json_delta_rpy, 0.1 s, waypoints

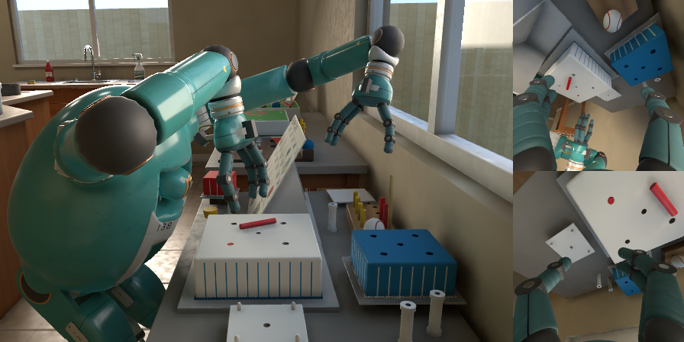R 384 -180 217, 23 -3 -97, 20 98 2, 68, tips 0 -49 146, 12 36 147, -12 36 147. L 561 80 271, -20 -38 -90, 88 -47 0, 126, tips 0 72 145, 12 -71 147, -12 -71 147. Base. Camera 623 -940 474, -27 93 -26, 96 28 -2

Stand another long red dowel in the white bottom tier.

{"right": {"position": {"x": 1.3, "y": 31.6, "z": -10.0}, "rotation": {"roll": 0.9, "pitch": 2.3, "yaw": -26.1}, "grip": 0.34, "thumb": {"thumb_x": 0.0, "thumb_y": 16.3, "thumb_z": 0.0}, "index": {"index_x": 0.0, "index_y": -11.5, "index_z": 0.0}, "middle": {"middle_x": 0.0, "middle_y": -11.5, "middle_z": 0.0}}, "left": {"position": {"x": -0.4, "y": -0.1, "z": 0.4}, "rotation": {"roll": 0.1, "pitch": -0.1, "yaw": 0.2}, "thumb": {"thumb_x": 0.0, "thumb_y": 0.7, "thumb_z": 0.2}, "index": {"index_x": 0.0, "index_y": -0.4, "index_z": -0.1}, "middle": {"middle_x": 0.0, "middle_y": -0.2, "middle_z": 0.6}}, "base": {"forward": 0.2, "left": 0.9, "turn_left": 0.0}}
